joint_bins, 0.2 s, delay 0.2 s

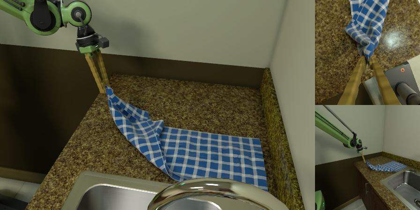R joints -31 10 125 -13 78 41, 605 272 1020, 27 -8 -96, -15 -99 4, 2. Torso joints 219. Camera 1025 -463 1555, -24 77 -59, 95 30 0

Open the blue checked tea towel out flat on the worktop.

125 124 146 119 123 149 0 128
